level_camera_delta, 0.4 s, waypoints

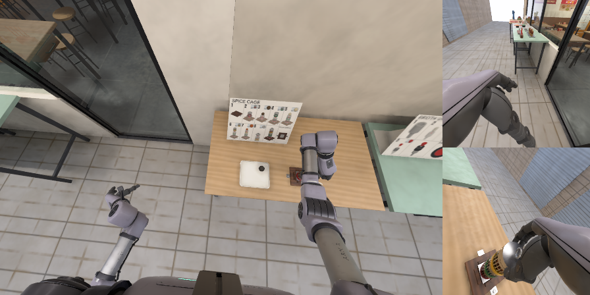R 507 781 182, 0 100 1, 49 1 -87, 49, tips 15 13 124, 23 77 125, 5 77 125, -12 42 56, -28 40 51. L -465 765 84, -1 82 58, 98 -10 15, 96, tips 15 12 123, 26 -105 124, 5 -106 125, -16 -106 122, -40 -102 103. Base. Camera 993, 0 93 36, 100 0 0

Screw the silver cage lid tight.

R498501499499514500485t503527495i499486498m500486496r500501499l500500501 L499500499500500500500
